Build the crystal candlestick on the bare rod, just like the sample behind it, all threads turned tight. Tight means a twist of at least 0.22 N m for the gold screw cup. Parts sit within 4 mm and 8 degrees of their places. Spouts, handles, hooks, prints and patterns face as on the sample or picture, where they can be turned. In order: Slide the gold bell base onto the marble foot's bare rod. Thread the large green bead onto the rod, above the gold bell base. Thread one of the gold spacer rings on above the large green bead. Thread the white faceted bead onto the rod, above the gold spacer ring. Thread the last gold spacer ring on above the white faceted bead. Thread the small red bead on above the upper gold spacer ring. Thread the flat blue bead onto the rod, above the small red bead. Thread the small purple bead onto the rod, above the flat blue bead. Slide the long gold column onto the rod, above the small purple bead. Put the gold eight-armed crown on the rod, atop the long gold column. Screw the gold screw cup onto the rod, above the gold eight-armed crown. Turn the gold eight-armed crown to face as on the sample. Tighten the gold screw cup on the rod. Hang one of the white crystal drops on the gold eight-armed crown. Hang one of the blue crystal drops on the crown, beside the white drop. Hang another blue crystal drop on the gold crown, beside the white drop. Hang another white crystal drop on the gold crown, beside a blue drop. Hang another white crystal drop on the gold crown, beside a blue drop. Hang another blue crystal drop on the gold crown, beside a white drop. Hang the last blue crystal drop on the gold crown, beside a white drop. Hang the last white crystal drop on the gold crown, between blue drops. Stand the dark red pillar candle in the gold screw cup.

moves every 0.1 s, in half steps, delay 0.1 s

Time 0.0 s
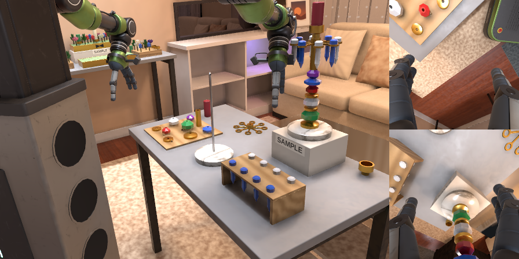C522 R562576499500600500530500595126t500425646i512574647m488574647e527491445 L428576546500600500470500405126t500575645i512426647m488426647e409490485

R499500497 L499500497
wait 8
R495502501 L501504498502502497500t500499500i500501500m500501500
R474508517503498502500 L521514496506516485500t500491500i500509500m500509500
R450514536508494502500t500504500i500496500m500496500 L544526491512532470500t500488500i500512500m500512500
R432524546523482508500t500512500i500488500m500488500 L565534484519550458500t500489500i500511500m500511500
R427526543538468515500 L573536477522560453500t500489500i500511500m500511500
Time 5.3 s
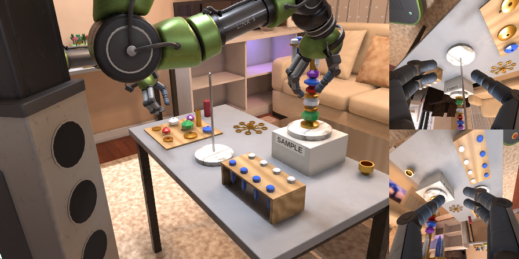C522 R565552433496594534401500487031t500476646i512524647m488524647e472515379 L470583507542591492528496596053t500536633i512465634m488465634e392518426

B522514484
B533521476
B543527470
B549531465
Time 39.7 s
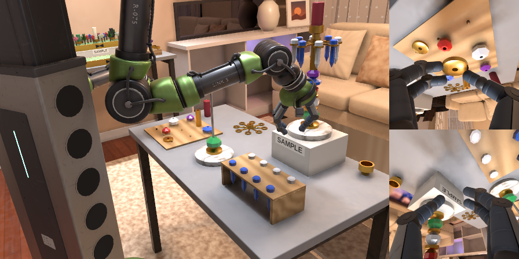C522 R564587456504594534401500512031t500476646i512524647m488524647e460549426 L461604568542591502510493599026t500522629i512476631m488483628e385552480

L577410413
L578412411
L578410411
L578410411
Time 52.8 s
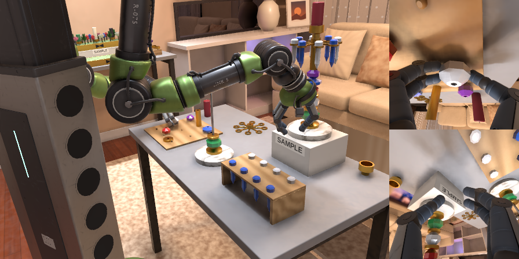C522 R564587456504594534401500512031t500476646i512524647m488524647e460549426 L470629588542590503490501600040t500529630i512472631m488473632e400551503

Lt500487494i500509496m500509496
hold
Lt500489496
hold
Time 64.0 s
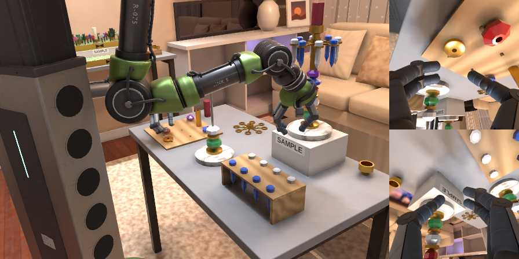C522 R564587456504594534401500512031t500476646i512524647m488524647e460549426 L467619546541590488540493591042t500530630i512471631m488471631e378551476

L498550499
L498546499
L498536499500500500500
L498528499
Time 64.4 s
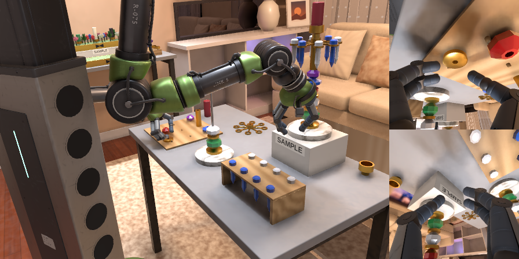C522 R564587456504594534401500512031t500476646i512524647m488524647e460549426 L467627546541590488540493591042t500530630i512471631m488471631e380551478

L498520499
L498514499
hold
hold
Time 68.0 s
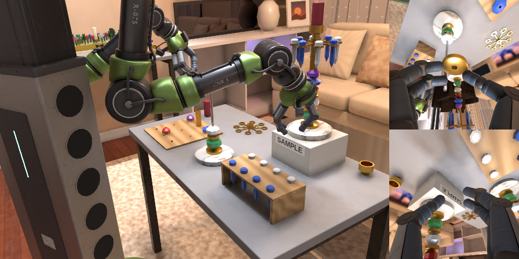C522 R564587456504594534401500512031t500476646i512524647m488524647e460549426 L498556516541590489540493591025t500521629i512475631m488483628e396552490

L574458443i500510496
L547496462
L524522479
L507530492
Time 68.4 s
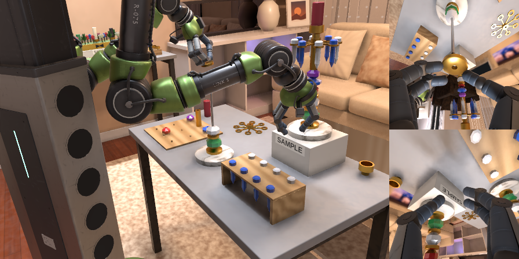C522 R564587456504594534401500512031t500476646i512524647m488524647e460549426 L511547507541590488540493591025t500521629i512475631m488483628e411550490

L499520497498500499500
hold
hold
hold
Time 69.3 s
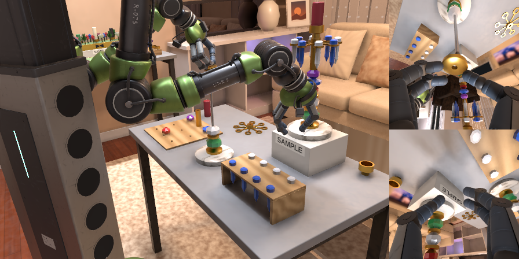C522 R564587456504594534401500512031t500476646i512524647m488524647e460549426 L512549504541590488540494591025t500521629i512475631m488483628e411550490

L503548403499500506500
L499586417498500508500
L494618441498500508500
L492636458496502507500
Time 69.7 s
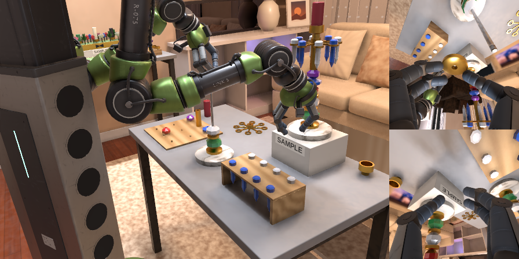C522 R564587456504594534401500512031t500476646i512524647m488524647e460549426 L513554490538592487540496592025t500521629i512475631m488483628e411550487

L491644472496500507500
L490646478496500507500
L490646481498500508500t500495498i500511495
L488646481499500506500
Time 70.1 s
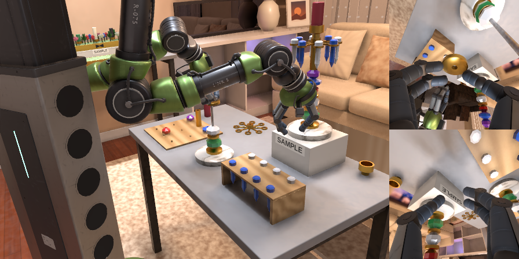C522 R564587456504594534401500512031t500476646i512524647m488524647e460549426 L512575484534593486540499591025t500521629i512475631m488483628e405551486

L485646478499500506500
L479646476499500506500
L473644471497500505500
L470638469497500505500
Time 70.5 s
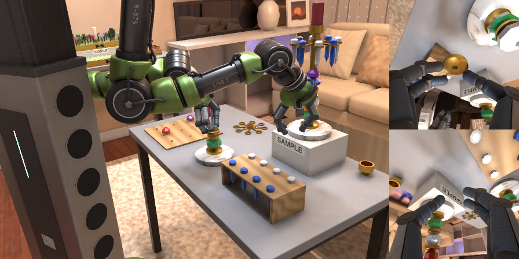C522 R564587456504594534401500512031t500476646i512524647m488524647e460549426 L510598481530594485540502591025t500522630i512476631m488483628e401552486

L470630469497500505500
L472620472
L480600482498500503500
L487576490
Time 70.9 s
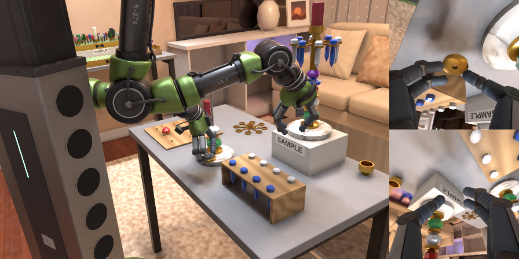C522 R564587456504594534401500512031t500476646i512524647m488524647e460549426 L506619476528595484540504591025t500522630i512476631m488483628e400552486

L494548494
hold
hold
hold
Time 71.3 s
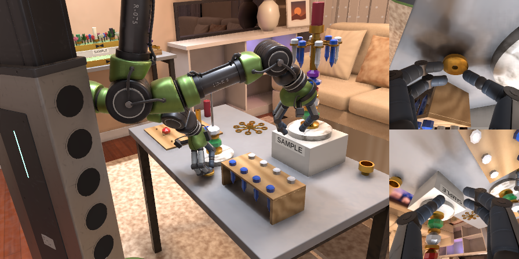C522 R564587456504594534401500512031t500476646i512524647m488524647e460549426 L505629475527595483540505591025t500522630i512476631m488483628e402552486

L497502501
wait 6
L497504501
L497506501
L497510501
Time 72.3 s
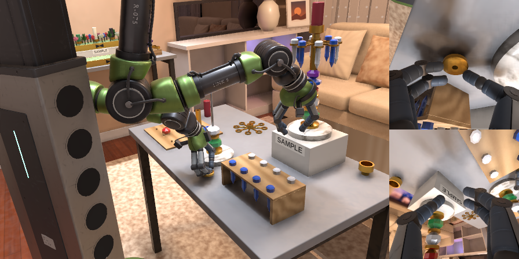C522 R564587456504594534401500512031t500476646i512524647m488524647e460549426 L505629475527595483540505591025t500522630i512476631m488483628e402552486

L500512500
L500512500
L500512500
L498510499
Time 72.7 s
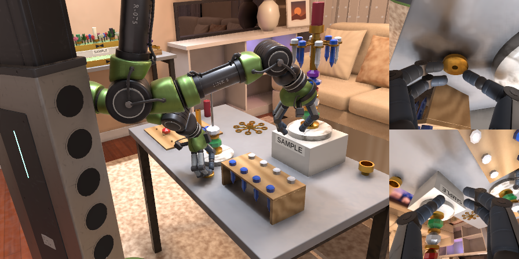C522 R564587456504594534401500512031t500476646i512524647m488524647e460549426 L505630475527595483540505591025t500522630i512476631m488483628e402552486

L498508499
hold
L498502499
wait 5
Lt500497499i500505498
Lt500499500i500501500
Lt500502500i500498500m500498500
Lt500503500i500497500m500497500
Lt500505500i500495500m500495500
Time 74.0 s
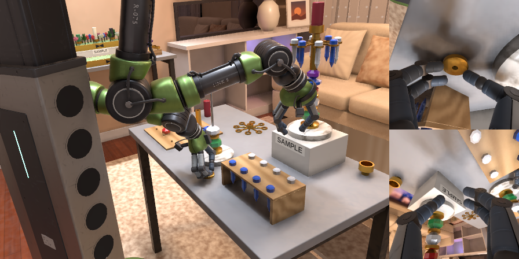C522 R564587456504594534401500512031t500476646i512524647m488524647e460549426 L505631475527595483540505591026t500522630i512476631m488483628e402552486

L498500499t500507500i500495500m500490501
Li500497500m500491502
Li500499500
hold
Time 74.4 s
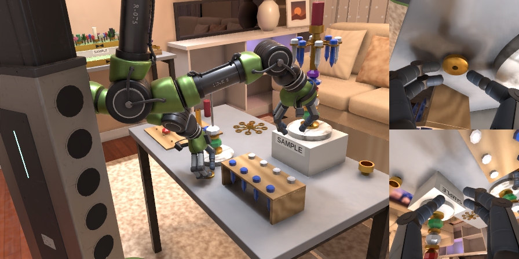C522 R564587456504594534401500512031t500476646i512524647m488524647e460549426 L505631475527595483540505591039t500529630i512471631m488475629e402552486

hold
Lm500499500
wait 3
L497478501
L497454501502500497500
L496440500507500483500
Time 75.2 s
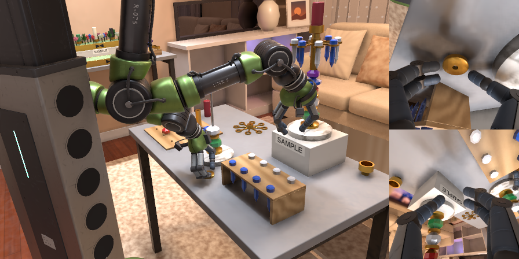C522 R564587456504594534401500512031t500476646i512524647m488524647e460549426 L505630475527595483540505591042t500530630i512471631m488472630e402552486

L495440497511500469500
L493460496510500471500
hold
L498494496503500490500
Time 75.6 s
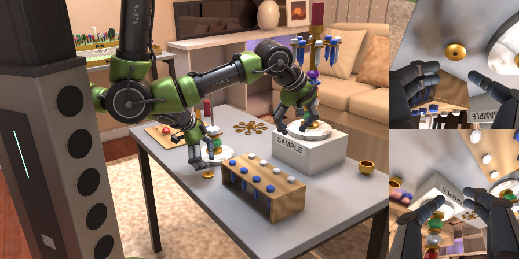C522 R564587456504594534401500512031t500476646i512524647m488524647e460549426 L504621475537592487540497591042t500530630i512471631m488471630e395552487

hold
hold
hold
hold
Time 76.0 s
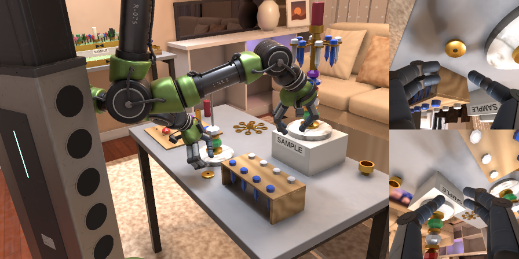C522 R564587456504594534401500512031t500476646i512524647m488524647e460549426 L504620475541591488540494591042t500530630i512471631m488471630e393552487

L499518502
L499534502
L502548501
L502550501
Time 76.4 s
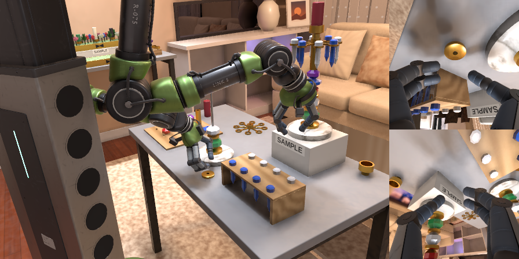C522 R564587456504594534401500512031t500476646i512524647m488524647e460549426 L504623475541591488540494591042t500530630i512471631m488471630e394552487

L500546500
L500538500
L498528499
L498522499
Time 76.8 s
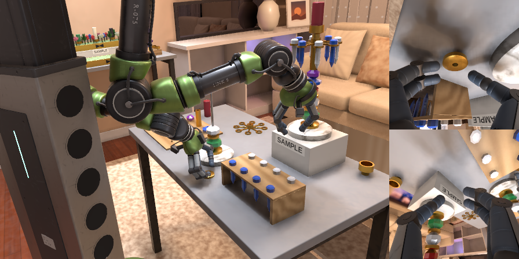C522 R564587456504594534401500512031t500476646i512524647m488524647e460549426 L505630475541591488540494591042t500530630i512471631m488471630e396552487

hold
hold
hold
Lt500495500i500504500m500504500
Lt500488499i500512500m500512500
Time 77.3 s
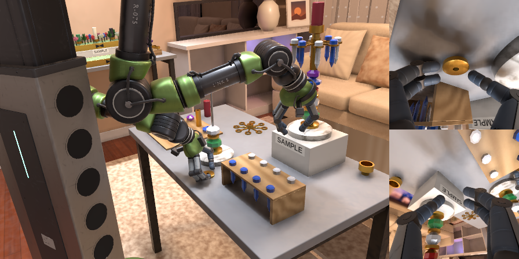C522 R564587456504594534401500512031t500476646i512524647m488524647e460549426 L505631475541591488540494591042t500530630i512471630m488472630e397552486

Lt500488499
Lt500499499i500501500m500501500
Lt500498498i500501499m500499499
Lt500495496i500503498m500499498
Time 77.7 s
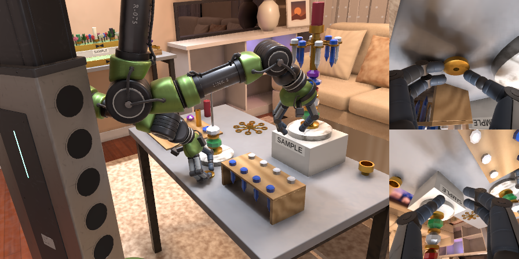C522 R564587456504594534401500512031t500476646i512524647m488524647e460549426 L505632475541591488540494591029t500524630i512477631m488480631e397552486

Lt500493496i500504498m500503498
Lt500494497
Lt500493498i500506499
Lt500494498
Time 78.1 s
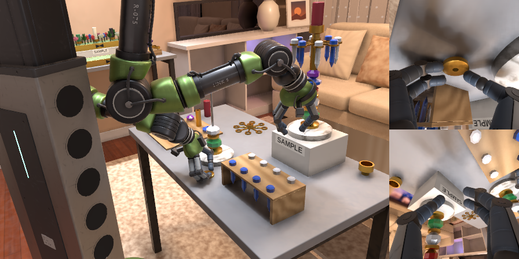C522 R564587456504594534401500512031t500476646i512524647m488524647e460549426 L505632475541591488540494591027t500523628i512476630m488481629e397552486

Lm500501500
Lt500494497i500507498
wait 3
L502478501
L508450502501500498500
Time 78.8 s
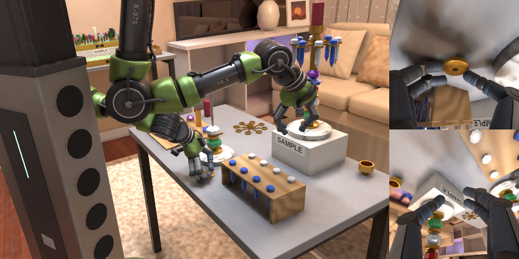C522 R564587456504594534401500512031t500476646i512524647m488524647e460549426 L505632475541591488540494591026t500522629i512476630m488482628e397552486

L517412507501498498500
L525384509501496498500
L530366515
L536356518501494498500
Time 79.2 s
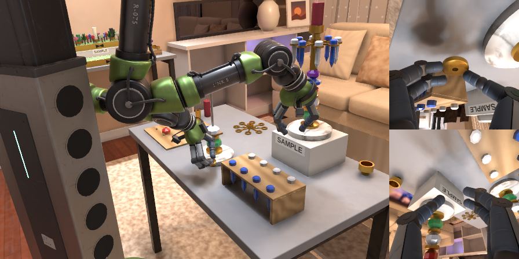C522 R564587456504594534401500512031t500476646i512524647m488524647e460549426 L507618476541590489539493592026t500522629i512476630m488482628e396552487

L539354525
L540354527500494500500
L538356531
L537356535499494502500
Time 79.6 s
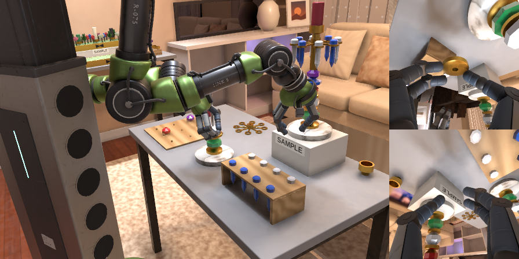C522 R564587456504594534401500512031t500476646i512524647m488524647e460549426 L514595480542590490536493593026t500522629i512476630m488482628e398552486

L531358538
L526356543499496502500
L518356545
L509356549497500501500
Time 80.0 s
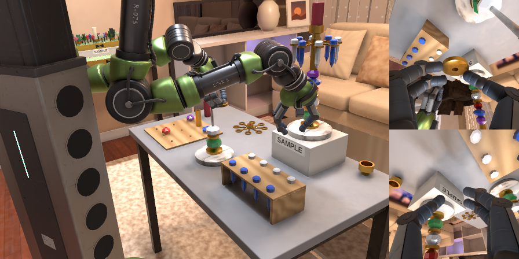C522 R564587456504594534401500512031t500476646i512524647m488524647e460549426 L519572486542591491534494594026t500522629i512476630m488482628e407551486

L496360555497504501500
L481370565498506499500
L465408577500508500500
L452452583503510499500
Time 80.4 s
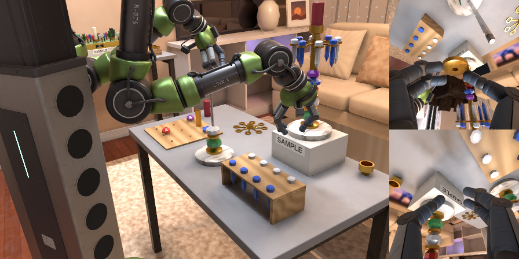C522 R564587456504594534401500512031t500476646i512524647m488524647e460549426 L519551495541590489536495593026t500522629i512476630m488482628e416549487

L453498570
L462524550503506499500
L477526528
L489518512
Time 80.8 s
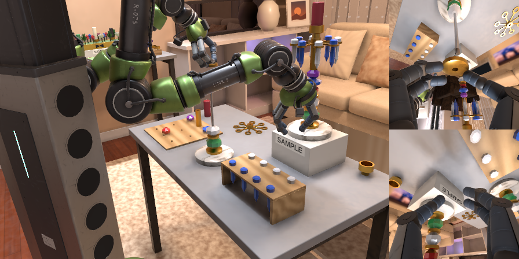C522 R564587456504594534401500512031t500476646i512524647m488524647e460549426 L512549506541591488540494592026t500522629i512476630m488482628e413550490

hold
hold
hold
hold
hold
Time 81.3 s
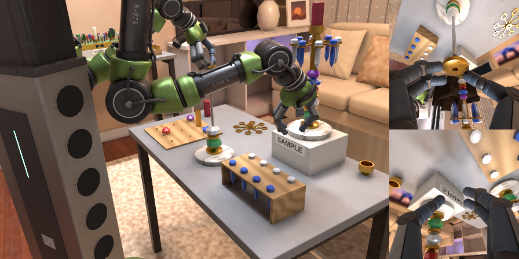C522 R564587456504594534401500512031t500476646i512524647m488524647e460549426 L512551506541591488540494591026t500522629i512476630m488482628e410550490

L497504501
L497508501499500502500
L497510501498500503500t500494498i500508497m500501500
L497510501
L497510501498500503500
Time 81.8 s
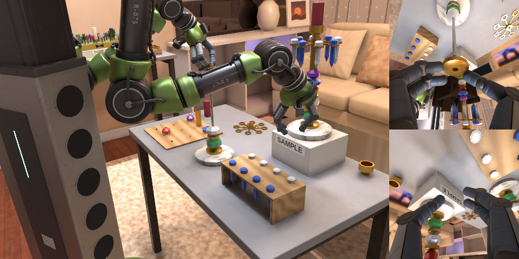C522 R564587456504594534401500512031t500476646i512524647m488524647e460549426 L512552507540591488540495591026t500522629i512476630m488483628e410550490

L497512501
L498514499
L498516499
L497516498
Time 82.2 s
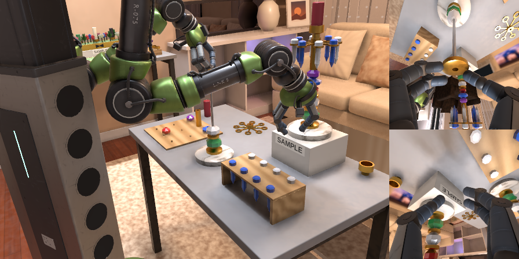C522 R564587456504594534401500512031t500476646i512524647m488524647e460549426 L512553507539591487540496591026t500522629i512476630m488483628e411550490

L497514498
Lt500495498
L498506499t500497499i500506498m500498501
hold
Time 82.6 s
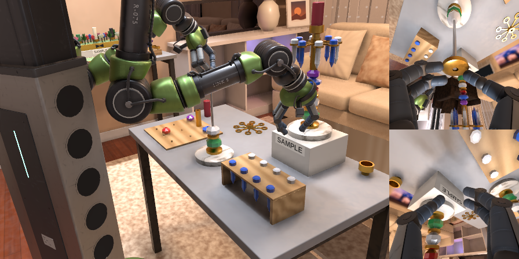C522 R564587456504594534401500512031t500476646i512524647m488524647e460549426 L512555507539591487540496591026t500522629i512476630m488483628e409550490

Lt500498499
hold
hold
L497526501
L497550501
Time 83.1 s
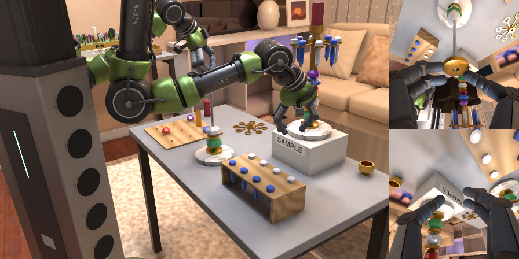C522 R564587456504594534401500512031t500476646i512524647m488524647e460549426 L512555507539591487540496591027t500523630i512476630m488481629e409550490

L497572501t500497499
L497582501i500505499
L497586501t500496499
L497590501t500497499
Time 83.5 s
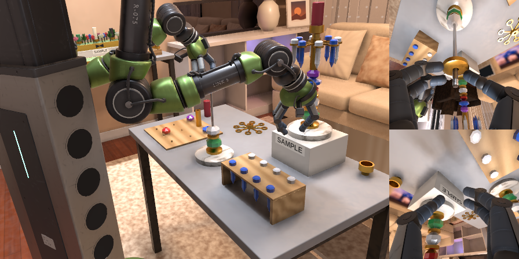C522 R564587456504594534401500512031t500476646i512524647m488524647e460549426 L512564507538591487540496591027t500523630i512476630m488481629e405551490

L498590499
L498590499
L498588499
L498588499
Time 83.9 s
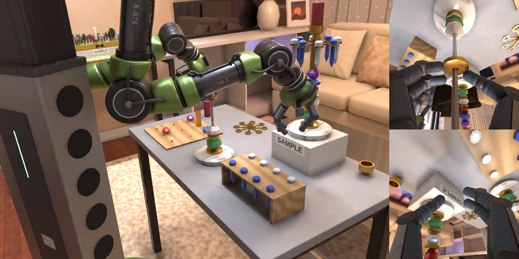C522 R564587456504594534401500512031t500476646i512524647m488524647e460549426 L512578507538591487540496591027t500522630i512476630m488481629e400552489

L498588499
L498586499
L498574499
L498562499
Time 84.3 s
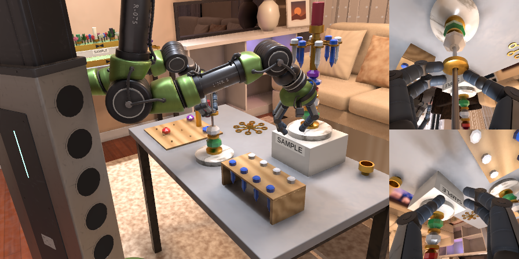C522 R564587456504594534401500512031t500476646i512524647m488524647e460549426 L512592507538591487540496591027t500523630i512476630m488481629e398552489

L498546499
L498534499t500498499i500504498
L498522499t500499500i500501500
Lt500501500i500499500m500499500
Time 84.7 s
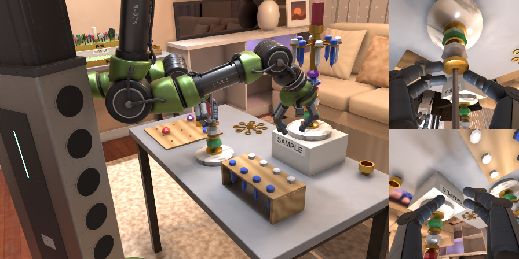C522 R564587456504594534401500512031t500476646i512524647m488524647e460549426 L512600507539591487540496591027t500523630i512476630m488481629e397552489

Lt500502500i500498500m500498500
Lt500504500i500496500m500496500
Lt500505500i500495500m500495500
Lt500507500i500495500m500492501
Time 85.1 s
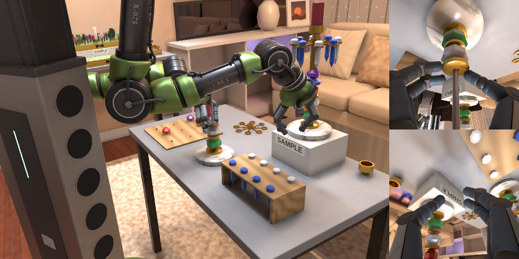C522 R564587456504594534401500512031t500476646i512524647m488524647e460549426 L512601507539591487540496591030t500524630i512474630m488480629e397552489

Li500499500
Lt500503500m500495501
Li500501500
Lt500499500
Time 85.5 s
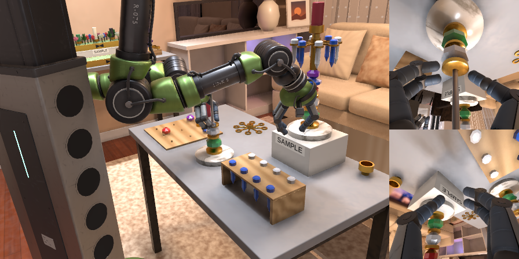C522 R564587456504594534401500512031t500476646i512524647m488524647e460549426 L512601507539591487540496591042t500531630i512471631m488472630e397552489

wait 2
L471492514
L442484529t500501500i500499500m500499500
L411478551500498500500
L392476567
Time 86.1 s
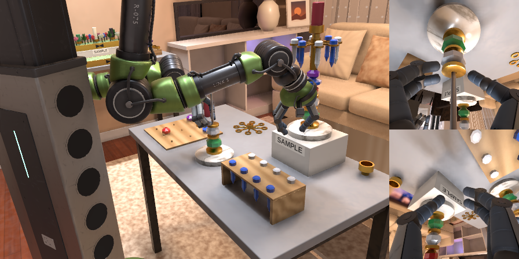C522 R564587456504594534401500512031t500476646i512524647m488524647e460549426 L507600509539591487540496591042t500530630i512471631m488471630e394552489

L389488586498496499500
L394504601498494499500
L414528614496492500500
L430548621497492501500
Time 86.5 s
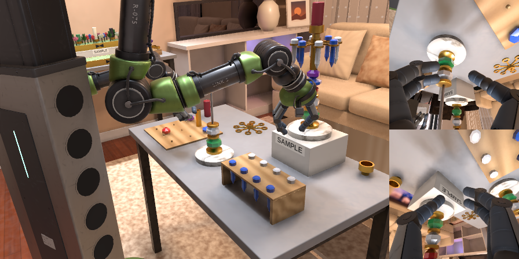C522 R564586456504594534401500512031t500476646i512524647m488524647e460549426 L491598523539591487538497592043t500531630i512470631m488471630e382552486

L439558626497490501500
L437562625497490501500
L425556623497490501500
L415550617497492501500
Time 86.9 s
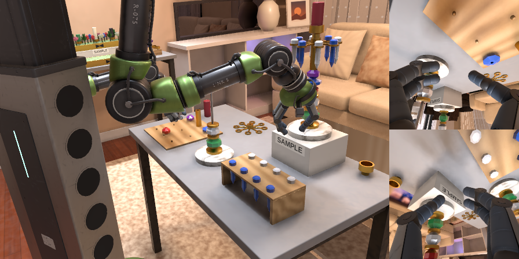C522 R564587456504594534401500512031t500476646i512524647m488524647e460549426 L481606542539591486534500594043t500531630i512470631m488471630e382552483

L410546605497492501500
L414546594
L431544571500496500500
L451542550
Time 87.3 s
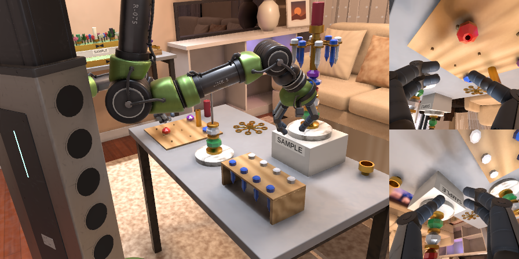C522 R564586456504594534401500512031t500476646i512524647m488524647e460549426 L468614559540591485531502595043t500531630i512470631m488471630e386552483

L472530528
L486518513
hold
hold
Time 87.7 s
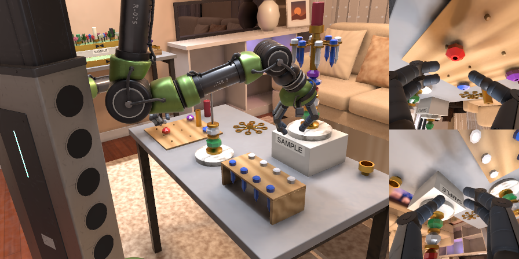C522 R564587457504594534401500512031t500476646i512524647m488524647e460549426 L463618564540591486530502595043t500531630i512470631m488471630e388552485

hold
L498518499
L499536497
L499548497
L499550497500502500500
